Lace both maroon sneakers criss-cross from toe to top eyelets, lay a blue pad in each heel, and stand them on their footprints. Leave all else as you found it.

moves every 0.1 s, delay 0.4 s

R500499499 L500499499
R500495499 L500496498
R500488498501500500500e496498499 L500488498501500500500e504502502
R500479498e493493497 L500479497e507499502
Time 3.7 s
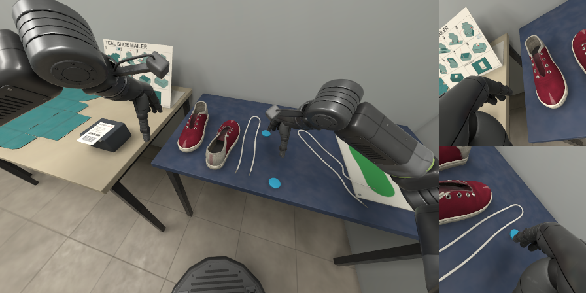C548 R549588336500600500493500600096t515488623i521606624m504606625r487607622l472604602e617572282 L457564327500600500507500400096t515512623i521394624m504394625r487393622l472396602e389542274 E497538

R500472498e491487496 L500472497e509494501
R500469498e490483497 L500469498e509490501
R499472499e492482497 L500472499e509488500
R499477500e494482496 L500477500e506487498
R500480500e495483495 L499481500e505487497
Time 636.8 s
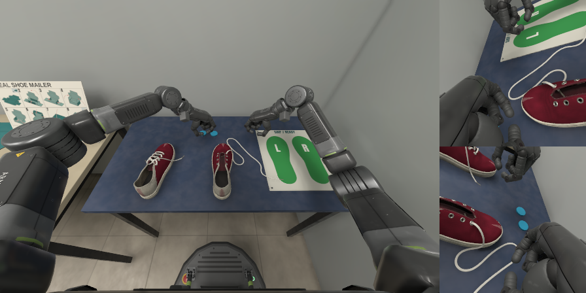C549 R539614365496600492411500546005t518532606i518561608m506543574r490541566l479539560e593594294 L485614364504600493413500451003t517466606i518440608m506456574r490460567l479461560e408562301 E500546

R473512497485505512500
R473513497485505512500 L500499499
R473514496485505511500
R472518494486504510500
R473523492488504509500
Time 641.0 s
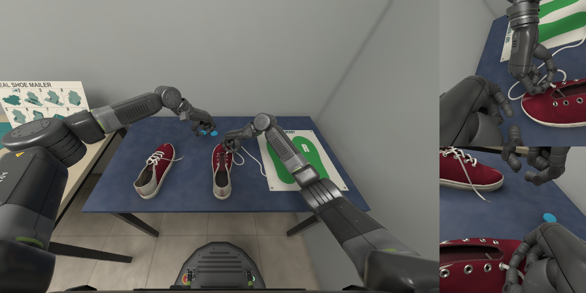C549 R511636357480595475419499558000t518539607i519552608m506545564r490542558l478541552e578607291 L485614364504600493413500451003t517466606i518440608m506456574r490460567l479461560e408562301 E500546

R498498497510496493500 Le501497501
R499500496506498496500
R499501496503499498500
hold
hold
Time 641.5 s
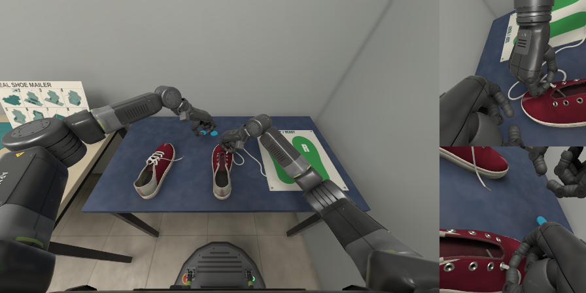C549 R510635358499600499416499554000t518539607i519552608m506545564r490542557l478542552e581607290 L485614364504600493413500451003t517466606i518440608m506456574r490460567l479461560e408562301 E500546

hold
Rt500504497i501496497m500500501r500500501
Rt500500499i500502499m500498503r500500503l500500502
Rt500495499i499508499m500497506r500499504l501498505
Rt500494500i499510500m500500506r500498507l501498507
Rt500494500i499508500m500501505
Rm500501504r500499504l500499503
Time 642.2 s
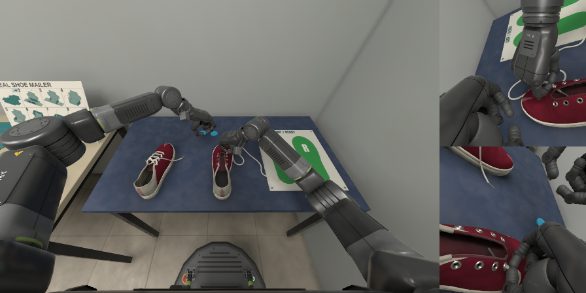C549 R510636357503600505414500552000t518539607i519552608m506545564r490542557l478542552e582607290 L485614364504600493413500451003t517466606i518440608m506456574r490460567l479461560e408561301 E500546

Ri500501500
Rm500500502
R501493500
R503484502
R513474506499499501500
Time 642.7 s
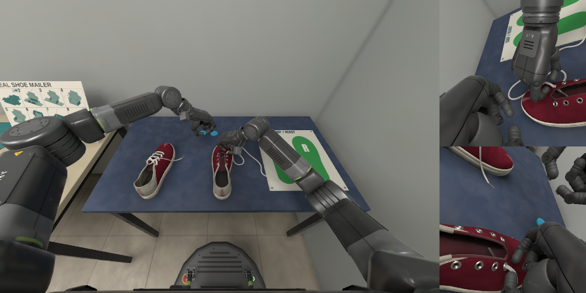C549 R510636357503600505414500552005t517532606i518562608m507543572r490540565l479539559e582607290 L485614364504600493413500451003t517466606i518440608m506456574r490460567l479461560e408561301 E500546

R527469509496498503500
R540467512493497504500
R546466513492496504500
R542470511493496504500
R532476508495497503500
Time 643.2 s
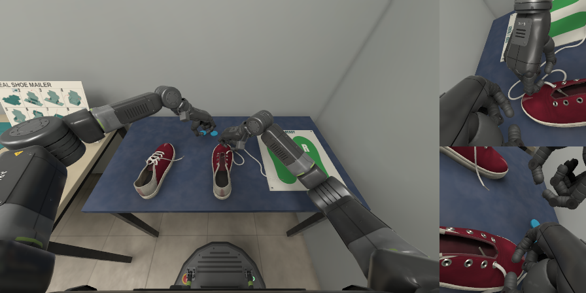C549 R513629358502600504414500551006t517532606i518562608m507543574r490540566l478539560e583605291 L485614364504600493413500451003t517466606i518440608m506456574r490460567l479461560e408561301 E500546

R520485505497498502500
R509492502
hold
hold
hold
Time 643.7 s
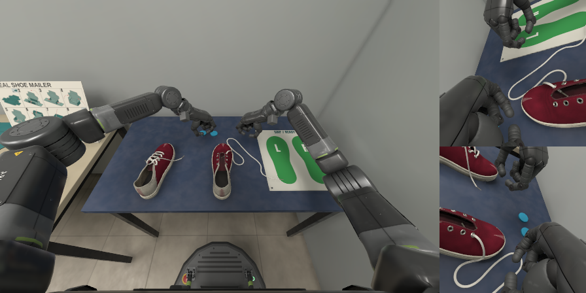C549 R531615364496600493411500546006t517532606i518562608m507543574r490540566l478539560e590595295 L485614364504600493413500451003t517466606i518440608m506456574r490460567l479461560e408561301 E500546

hold
hold
R500500499
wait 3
R495502498496501502500
R490505498492502505500
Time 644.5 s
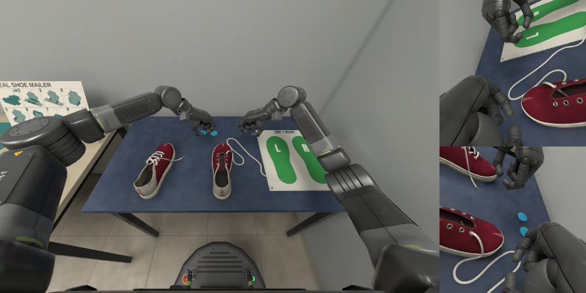C549 R533614364495600492411500546006t517532606i518562608m507543574r490540566l478539560e591594296 L485614364504600493413500451003t517466606i518440608m506456574r490460567l479461560e408561301 E500546

R485509498488504509500
R483511499486505510500
R481513498485505511500
R481512498485505511500
R481512498484505512500
R481513498484505511500
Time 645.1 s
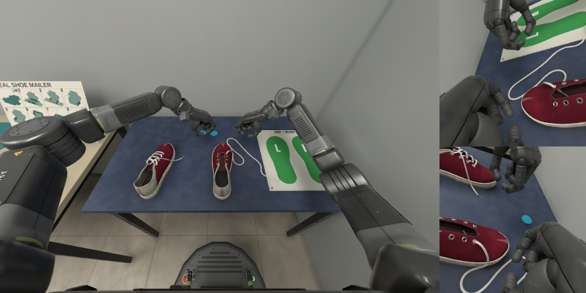C549 R529617364487597480413498549006t517532606i518562608m507543574r490540566l478539560e588595297 L485614364504600493413500451003t517466606i518440608m506456574r490460567l479461560e408561301 E500546

R479518495485505511500
R479522492487505510500
R482526489492503506500
R486526488
R492521490
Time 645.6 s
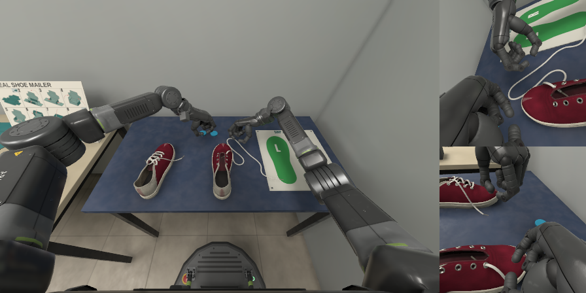C549 R518624362467584457418497557006t517532606i518562608m507543574r490540566l478539560e579597298 L485614364504600493413500451003t517466606i518440608m506456574r490460567l479461560e408561301 E500546

R495514493
R498507496500500500500
hold
hold
Rt500502500i500497500
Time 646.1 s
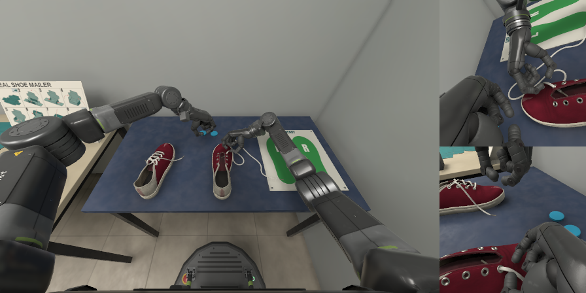C549 R511636357460577450420497560006t517532606i518562608m507543574r490540566l478539560e573604295 L485614364504600493413500451003t517466606i518440608m506456574r490460567l479461560e408561301 E500546

Rt500505500i500495500
Ri500495500
Ri501495500
Ri501495500
Ri501495500
Rt500502501i500496500
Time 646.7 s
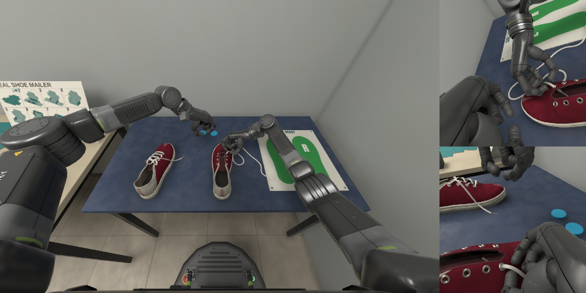C549 R510637357460577450420497560001t517535606i518559608m507543574r490540566l478539560e573605294 L485614364504600493413500451003t517466606i518440608m506456574r490460567l479461560e408561301 E500546

Ri500495499
Rt500504500i501495498
Rt500505500i501495498
Rt500505499
Rt500502498i500497498
Rt501505496i501494496m500500497r500501498l501500498
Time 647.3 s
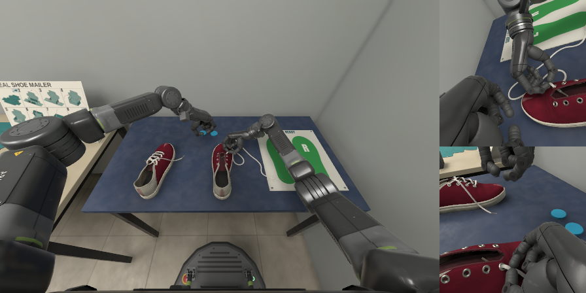C549 R510637357460577450420497560000t517538607i519552609m507543574r490540566l478539560e573605294 L485614364504600493413500451003t517466606i518440608m506456574r490460567l479461560e408561301 E500546

Rr500500497
Rm500500497l501500497
Rm500500497r500500497l501500497
Rm500500497r500500497
Rm500500497r500500497l500500498
Rm500500497r500500497l500500498
Rm500500497l500501498
R500498499502500499500m500500497r500501498
R500498499505499496500m500501498l500501499
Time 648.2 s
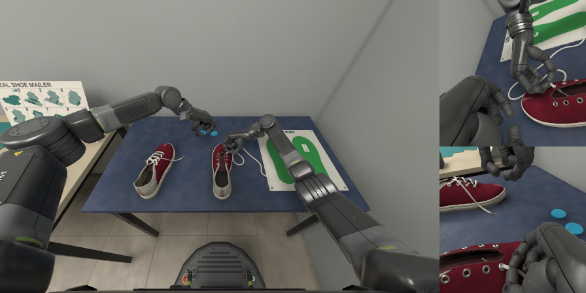C549 R510637357460577450420497560000t518539607i519551608m507544569r490540561l479539556e573605294 L485614364504600493413500451003t517466606i518440608m506456574r490460567l479461560e408561301 E500546

R500497499509498493500r499501499l500501499
R499497498512498491500r499501499
R499496498514497489500r499502499l500501499
R499497498515497489500
R499496499515497489500
R500497498514498489500
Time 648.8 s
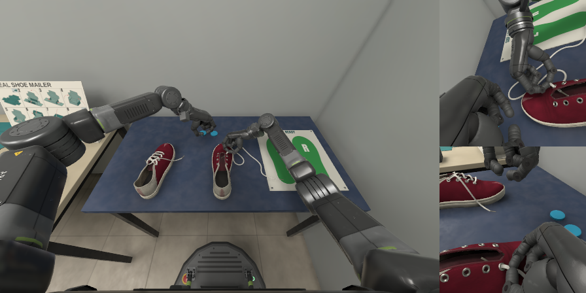C549 R510637357464581454419498559000t518539607i519551608m507544565r490541558l479540553e574605294 L485614364504600493413500451003t517466606i518440608m506456574r490460567l479461560e408561301 E500546

R499496498514497489500
R499497498515497490500
R499497498515496490500
R499497498515496490500
R498497498515496491500
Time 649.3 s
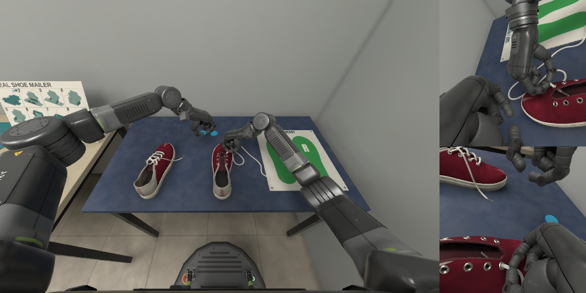C549 R511636357482595476416499555000t518539607i519551608m507545565r490542557l478541552e578606292 L485614364504600493413500451003t517466606i518440608m506456574r490460567l479461560e408561301 E500546

R499497497514496492500
R499498497511497493500
R498499497507498495500
R498500497
hold
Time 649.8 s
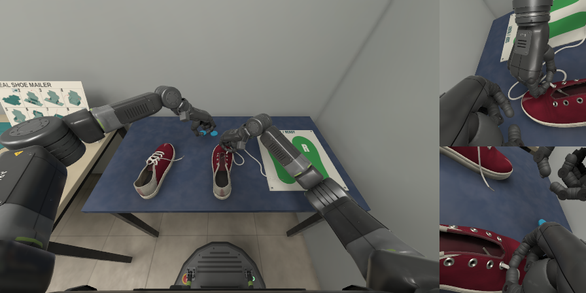C549 R510635358500600501413499549000t518539607i519551608m507545565r490542557l478541552e581606291 L485614364504600493413500451003t517466606i518440608m506456574r490460567l479461560e408561301 E500546

hold
hold
R500499499501500500500t501504497i501496497r500500501l500500501
Rt500500499i500502499m500499503r500499504l501499503
Rt500495499i499508499l500499503
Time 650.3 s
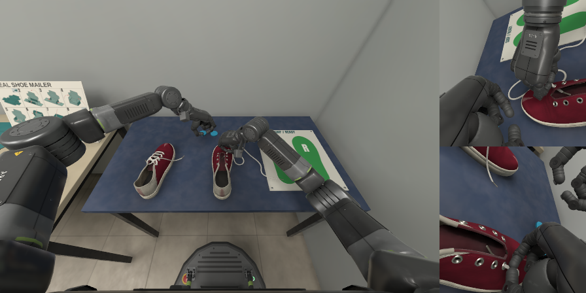C549 R510635357506599512411500546000t518539607i519551608m507545565r490542557l478541552e582607290 L485614364504600493413500451003t517466606i518440608m506456574r490460567l479461560e408561301 E500546

R501499499t500494500i499510500m499499508r500498507l501498505
Rt500494500i499509500
Ri499504501r500499504l501499504
Rt500499500m500500502r500500502l500500502
hold
R501493500m500500501
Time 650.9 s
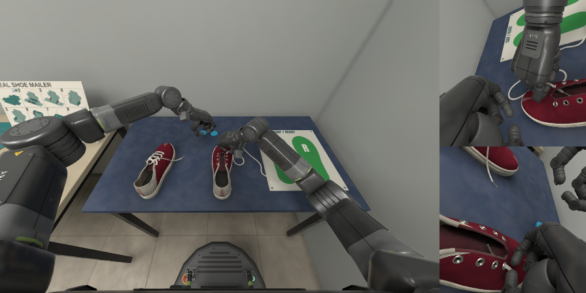C549 R510635357506599513411500546002t518534606i518559608m506543570r490541563l479539557e583607289 L485614364504600493413500451003t517466606i518440608m506456574r490460567l479461560e408561301 E500546

R503484501
R513474505497500502500
R527469508494500504500
R540467511490499505500
R546467512489499506500
R542471512489499506500
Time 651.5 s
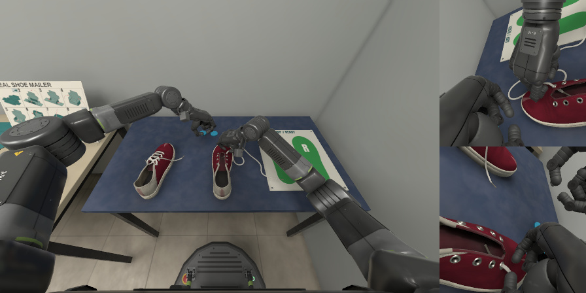C549 R511633358506599513411500546006t518532606i518562608m506543574r490540566l478539560e583606290 L485614364504600493413500451003t517466606i518440608m506456574r490460567l479461560e408561301 E500546

R533477509492500505500
R520485505495500503500
R509492501
hold
hold
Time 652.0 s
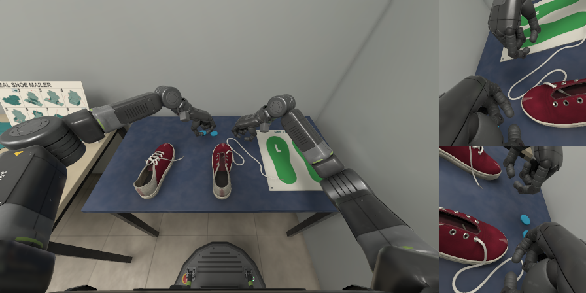C549 R528618363498600498411499545006t518532606i518562608m506543574r490540566l478539560e590597294 L485614364504600493413500451003t517466606i518440608m506456574r490460567l479461560e408561301 E500546

hold
L502500497500497500500t500501500i500499500
L505502495500492501500
L508503493500487502500
L509504491500484502500t500501500
L511504490501482502500
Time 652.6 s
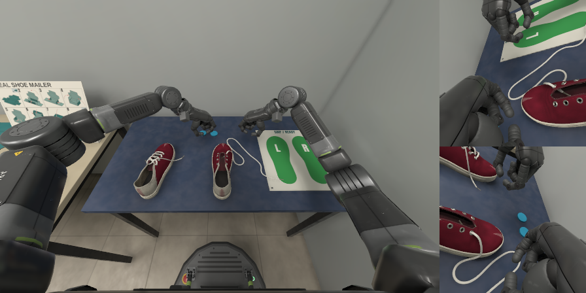C549 R533614364495600493411499546006t518532606i518562608m506543574r490540566l478539560e591594295 L485614364504600493413500451003t517466606i518440608m506456574r490460567l479461560e408561301 E500546

L511505489501481502500
L511505489500481502500e507489504
L511506489500481502500
L512505490500481503500
L512506489500480503500
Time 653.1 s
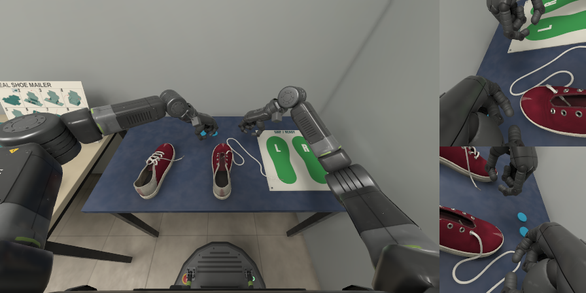C549 R533614364496600493411499546006t518532606i518562608m506543574r490540566l478539560e591594295 L489617361502600493425498434005t517467606i518439608m506456574r490460567l479461560e407558301 E500546

L512505490500480503500
L512506489500480502500
L512505489500481502500
L511505490501481502500
L511505490501481503500e524501508
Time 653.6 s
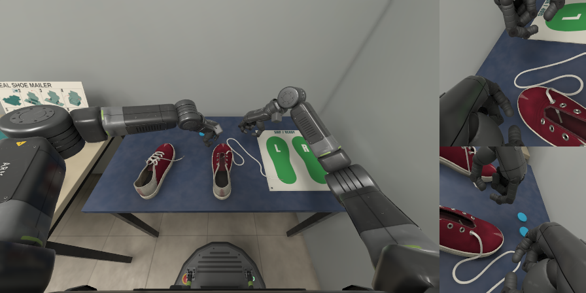C549 R533615364496600493411499546006t518532606i518562608m506543574r490540566l478539560e591594295 L494620356500600494451495413005t517468606i518439608m506456574r490460567l479461560e412556303 E500546

L511506490500481503500e526501508
L510510490500482503500
L508514491500484502500
L504519493500490501500
L501520496
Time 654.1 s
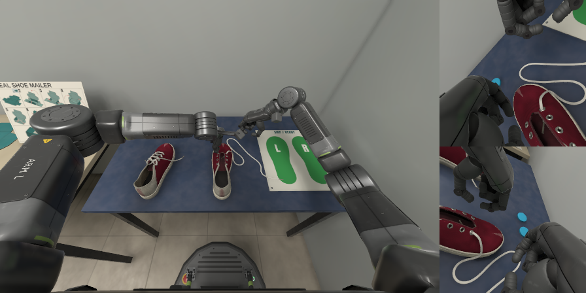C549 R533615364496600493411499546006t518532606i518562608m506543574r490540566l478539560e591594296 L500623352498600495482494402005t517468606i518439608m506456574r490460567l479461560e422557307 E500546

L499514498
hold
hold
L499499499
hold
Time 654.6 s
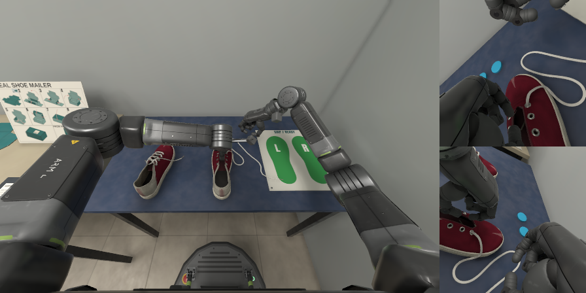C549 R533614364495600493411499546006t518532606i518562608m506543574r490540566l478539560e591594295 L503631348496600494504494400005t517468606i518439608m506456574r490460567l479461560e430562309 E500546

hold
hold
L499499499
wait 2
L499502499501499501500
L499505499501498501500
L499508498500498501500
L499508498500498501500
L499508498500498501500
